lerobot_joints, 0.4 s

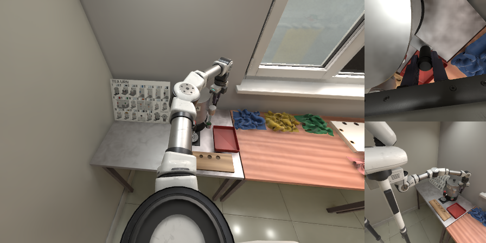R joints 1 96 104 45 76 86 -85, 876 -268 219, -1 1 -100, 64 -77 -1, 23. Torso joints 674. Base. Camera 249 -6 743, 67 -5 -74, -8 -100 0
{"j1.pos": 1.0, "j2.pos": 96.3, "j3.pos": 103.7, "j4.pos": 45.2, "j5.pos": 75.9, "j6.pos": 85.5, "j7.pos": -84.8, "grip.pos": 21, "t1.pos": 673.7, "forward.pos": 0.0, "left.pos": 0.0, "turn_left.pos": 0.0}

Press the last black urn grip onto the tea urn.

{"j1.pos": 1.6, "j2.pos": 94.4, "j3.pos": 104.3, "j4.pos": 44.0, "j5.pos": 76.5, "j6.pos": 84.0, "j7.pos": -84.3, "grip.pos": 0, "t1.pos": 673.5, "forward.pos": 0.0, "left.pos": 0.0, "turn_left.pos": 0.0}
